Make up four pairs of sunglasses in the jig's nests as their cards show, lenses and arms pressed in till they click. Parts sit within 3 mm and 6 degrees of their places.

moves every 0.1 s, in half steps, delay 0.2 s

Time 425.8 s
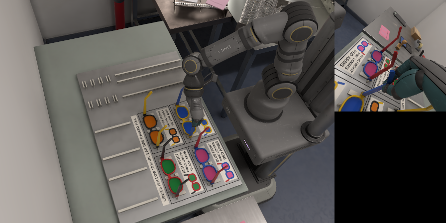C558 R540744389500600500513500401000t511534603i514544605m505537553e597651417

R498498500
hold
hold
hold
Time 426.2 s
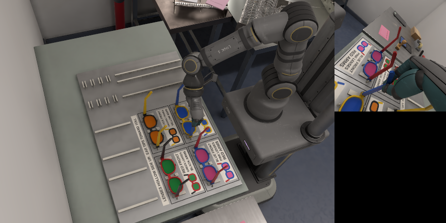C558 R540744389500600500513500401000t511534604i514544605m505537553e597651417

hold
Rt504521490i505478488
Rt502510497i502489496
Rt500499500i500501500
hold
Rt500499500i500502500
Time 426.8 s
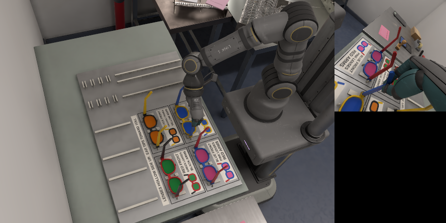C558 R540744389500600500513500401000t511533604i514544605m505537553e597651417

Rt500499500
Rt500497500i499503500
Rt501490500i499511500m500500502
Rm500499506
Rt501493500
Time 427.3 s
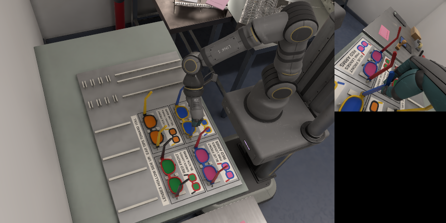C558 R540744389500600500513500401000t511530604i514547605m505537553e597651417

Rm500500502
Rm500500502
hold
R496490501m500500502
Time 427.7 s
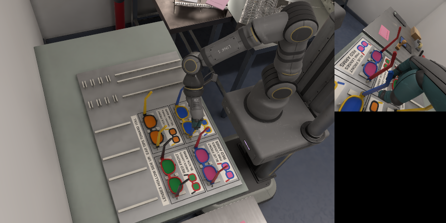C558 R540744389500600500513500401013t512521604i513557606m505537559e597651417

R492480499m500500502
R483464507
R474452518500502500500m500500502
R465452546500504502500
R461462577498506502500
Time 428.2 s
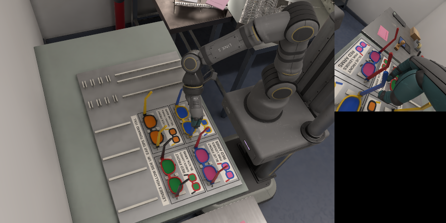C558 R538739390500600500513500401013t512521604i513558606m505536561e598650417

R459478601499508504500
R460492611499508504500
R468508608499508504500
R477524601498508502500
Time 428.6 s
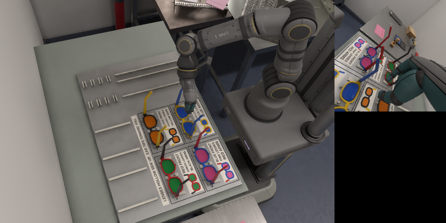C558 R532733401498600499509499400013t512521604i513558606m505536562e596651418

R490536576500506502500
R501542546e479508519
R507540521
R510532511
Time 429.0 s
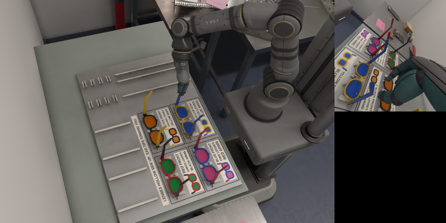C558 R528736419496600498504498400013t512521604i513558606m505536562e589653422

R507520505500500500500
hold
R500502500
hold
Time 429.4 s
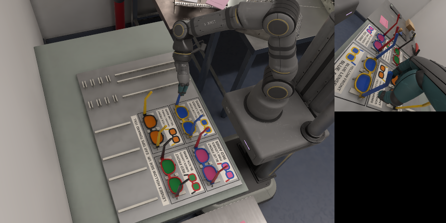C558 R530743423496600499504499400013t512521604i513558606m505536562e588654424

hold
R499500494504498501500t501503501i500496500
R497500490507496503500t501504501i500494500
R497500490507496503500t501505500
Rt500506500i500494500
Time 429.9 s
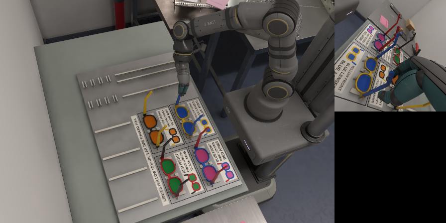C558 R530743422495600500505500400011t512522605i513556606m505536562e588653424

Rt500506500i500494500
Rt500505500i501494500
Rt500505500i501493500
Rt500506499i501494499
